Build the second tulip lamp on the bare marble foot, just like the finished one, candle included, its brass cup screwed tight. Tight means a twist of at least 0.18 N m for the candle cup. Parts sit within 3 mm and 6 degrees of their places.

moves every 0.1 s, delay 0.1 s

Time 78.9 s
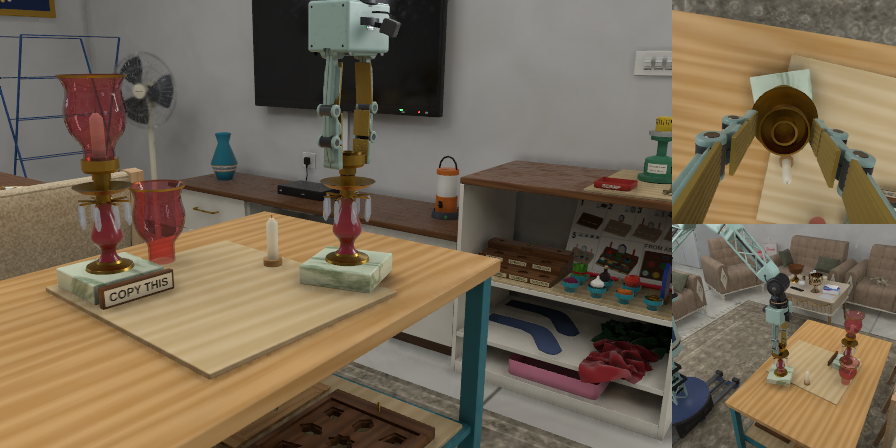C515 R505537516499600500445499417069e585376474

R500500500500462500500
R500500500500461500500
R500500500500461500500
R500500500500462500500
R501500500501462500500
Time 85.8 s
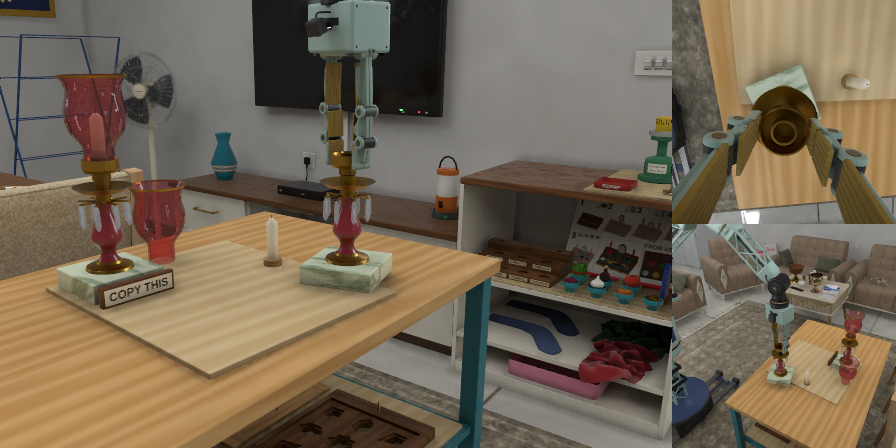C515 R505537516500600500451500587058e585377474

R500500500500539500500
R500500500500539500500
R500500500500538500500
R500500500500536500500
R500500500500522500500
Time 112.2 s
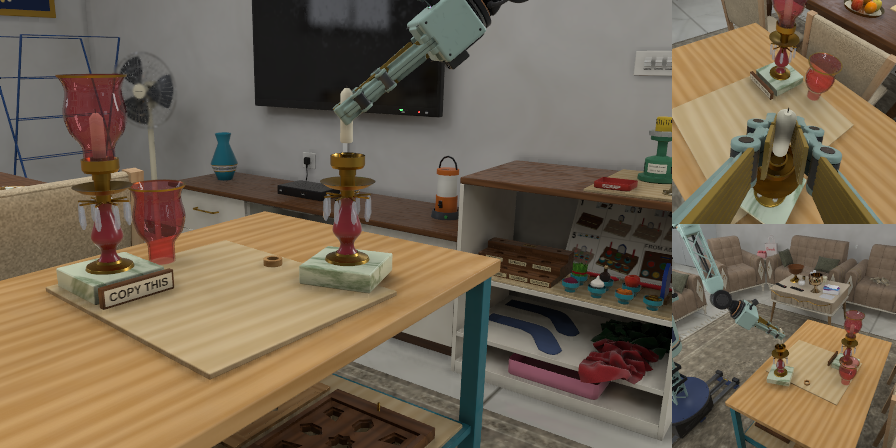C515 R506520516424564496494499600020e611360486

hold
hold
hold
hold
hold
R500504500
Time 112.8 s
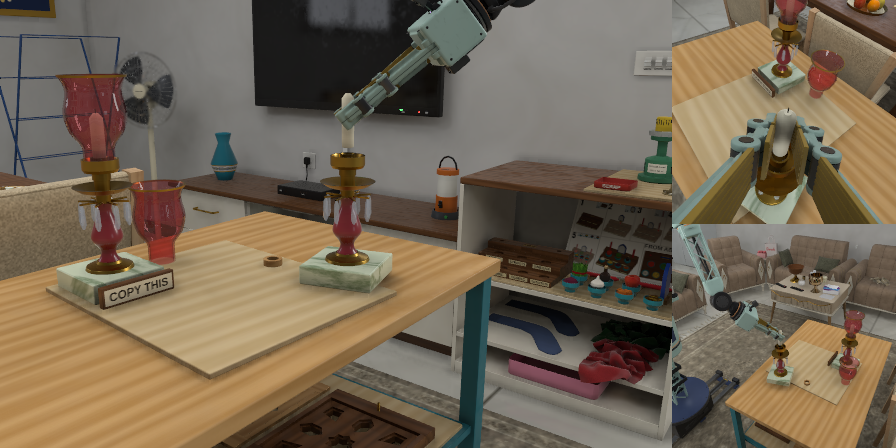C515 R506520516424565495494500600020e611360486

R500507500
R500508500500501500500
R501508500
R500508500
R500509500
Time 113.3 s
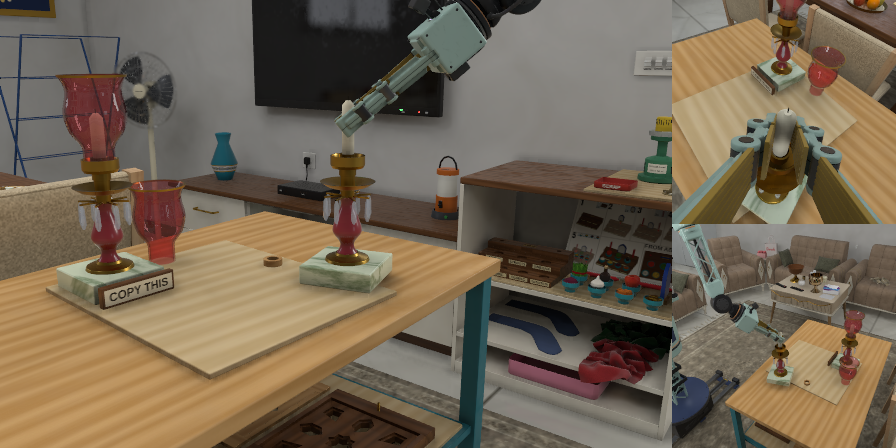C515 R506524516424565496494499600020e608363488

R500509500
R500508500
R500505500
hold
R500501500
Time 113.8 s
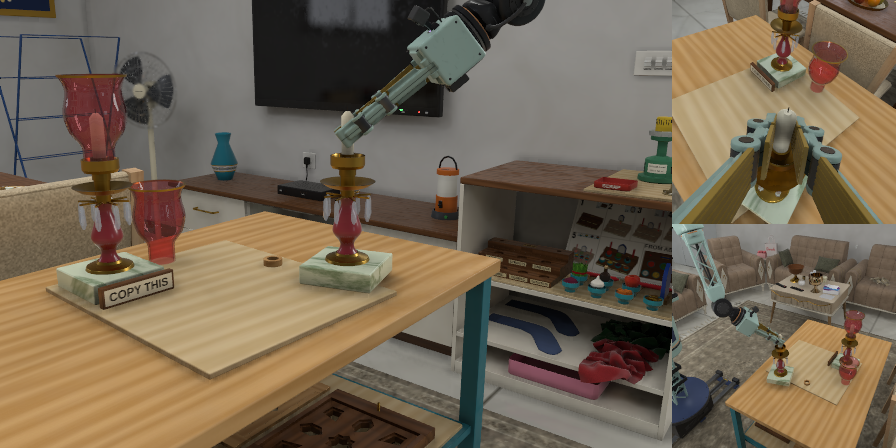C515 R506528516424564496494500600020e607365489

hold
R500500500
hold
hold
hold
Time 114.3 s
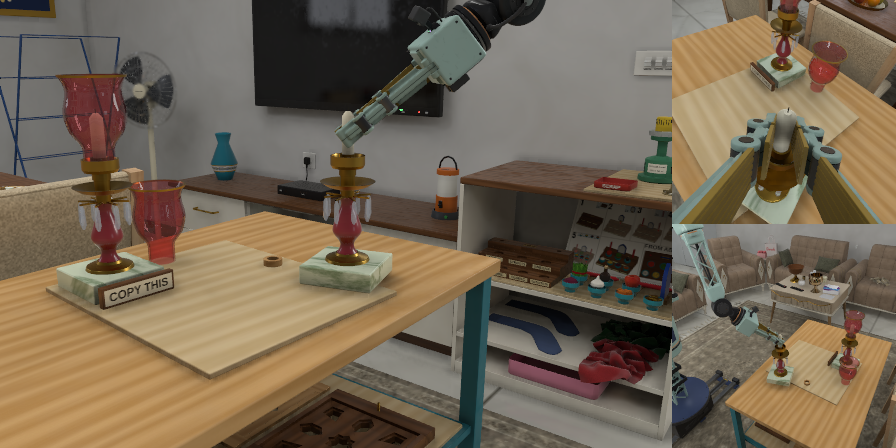C515 R506528516424565496495500600020e607365489

R500500500500500500527
hold
hold
hold
hold
hold
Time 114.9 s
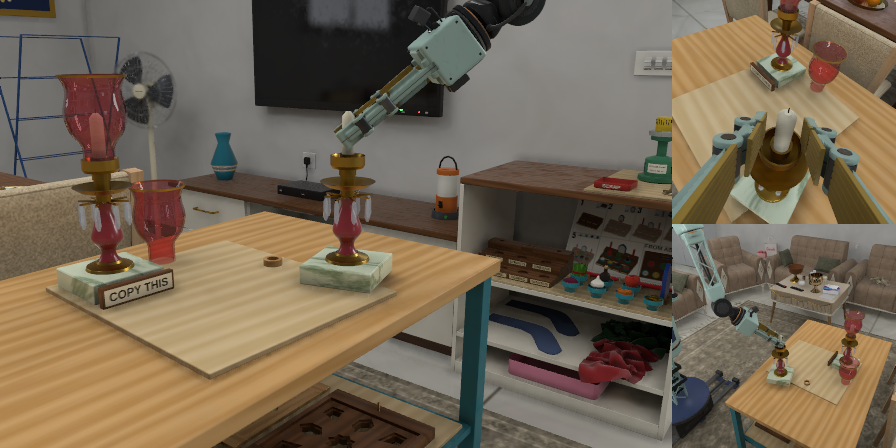C515 R506528516424565496495500600047e607365489

hold
hold
R507495500
R514489501
R519482502
R519480502
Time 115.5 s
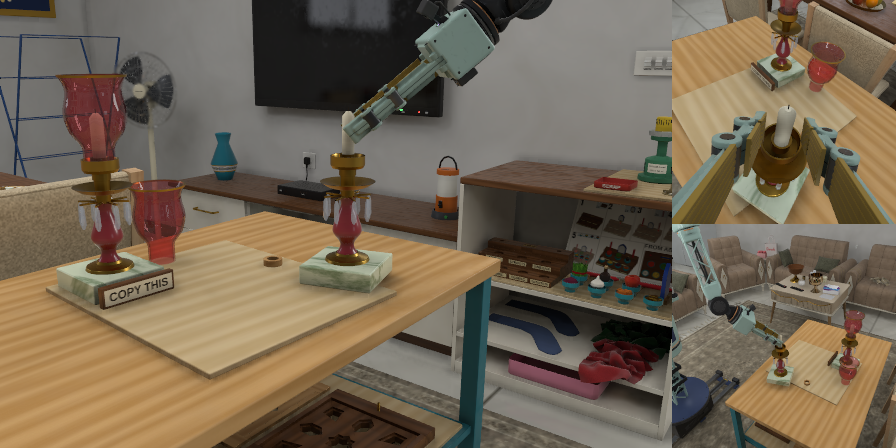C515 R510524516424564497495499600047e609362489

R516478502
R510476504499499500508
R499478505
R488480505500499500520
R476484506
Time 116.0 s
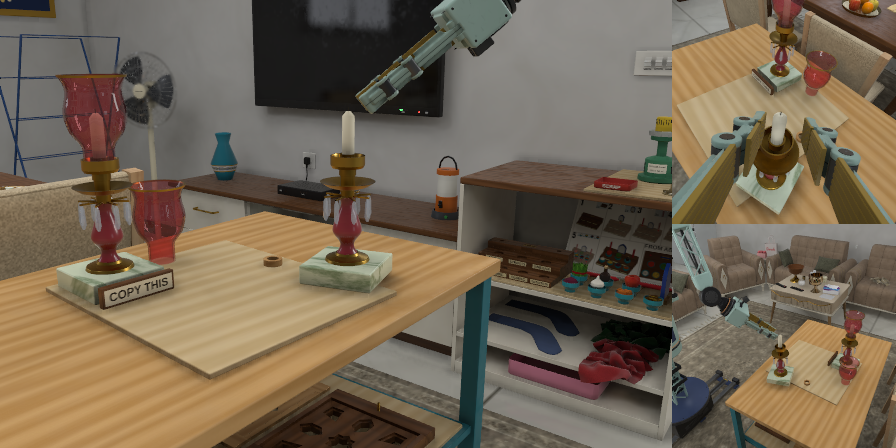C515 R514511518423564496494500600059e620353485

R467489509500500501523
R458492513
R453494514500501501522
R450497514500501502500
R450499514500501503524
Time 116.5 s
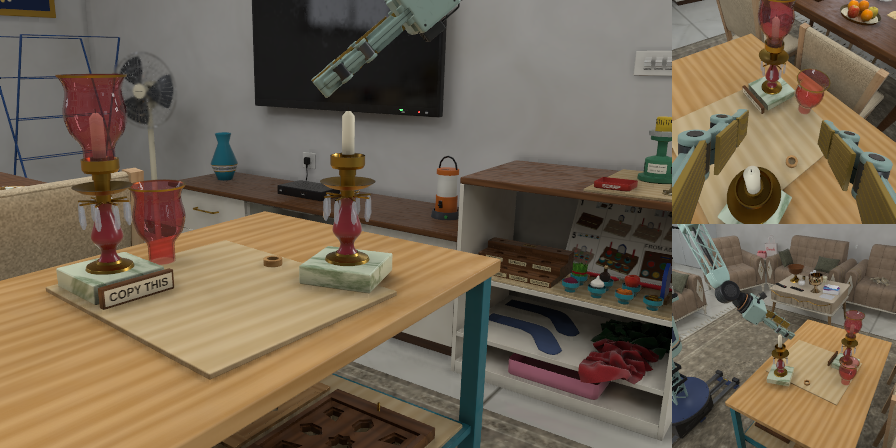C515 R491507525423564494493501600098e611359485

R450503515
R451508513501501503521
R452515513
R454522513
R458529511501501504500
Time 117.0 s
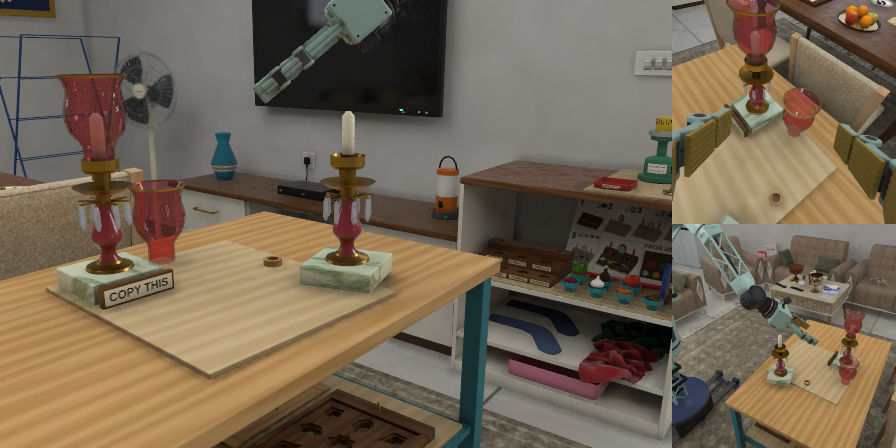C515 R465514533423563494493501600128e596375489

R463534510
R468539510501502504500
R471543508
R474545507
R475546506501501503500
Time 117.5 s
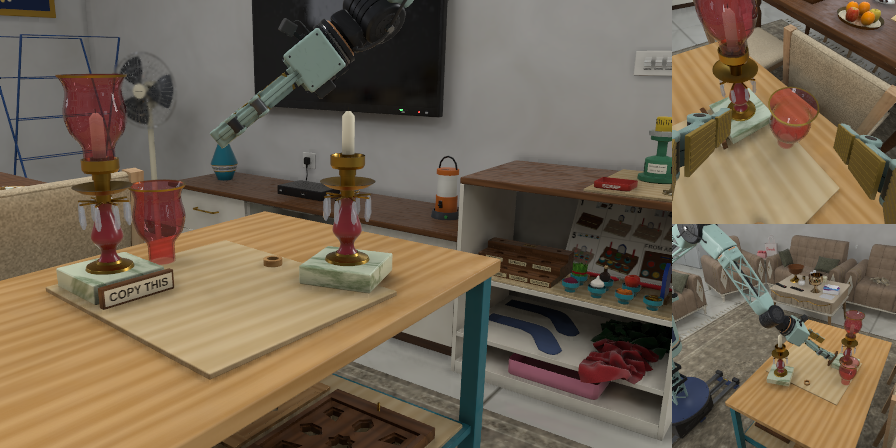C515 R447535538421562494493501600128e581399496

R476544505
R476541505501502503500
R478535504
R480529503
R483522502500501502500
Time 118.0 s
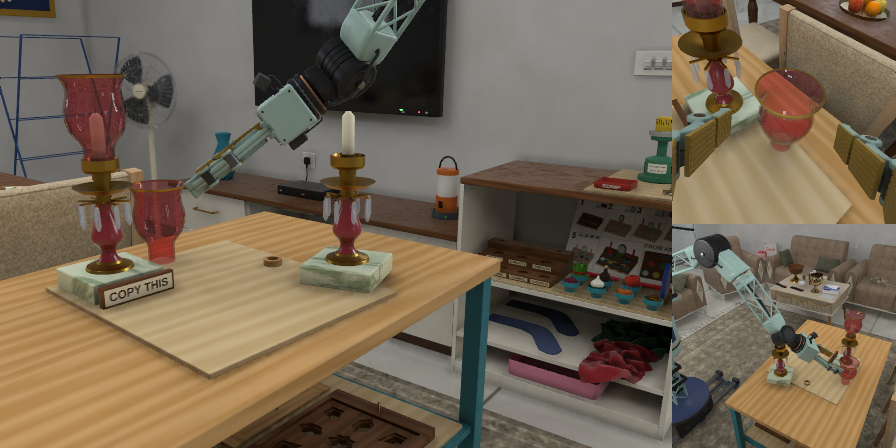C515 R436555540420560495493500600128e573417498

R486515500
R492508500
hold
hold
R493505499
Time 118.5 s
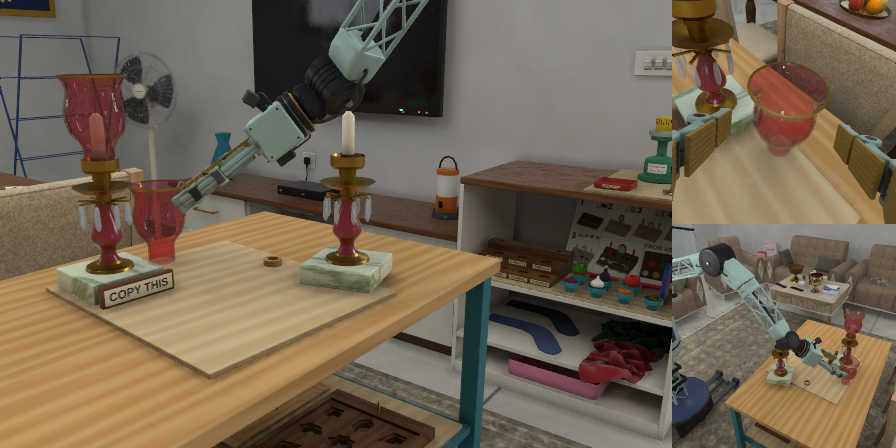C515 R431560540419559495494500600128e569427499

R485511499
R480515499
R479515499
R480514499501501501500
R483513499
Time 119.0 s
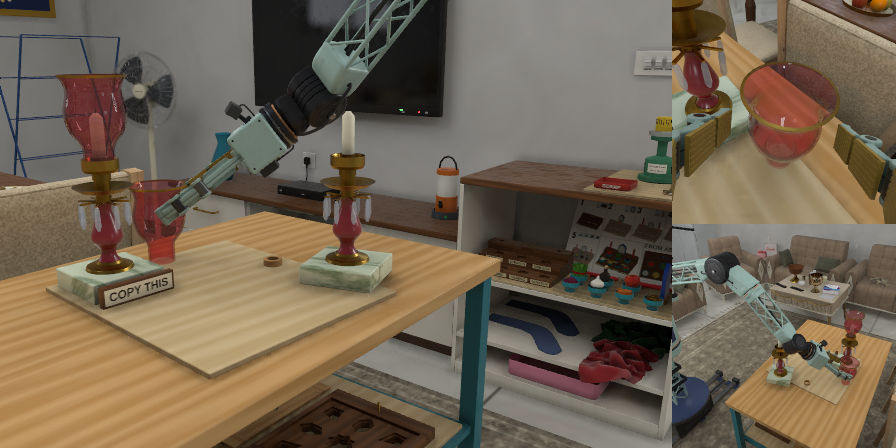C515 R422566540420559494494501600128e565436498

R487508500
R491506500
R495503500
hold
hold
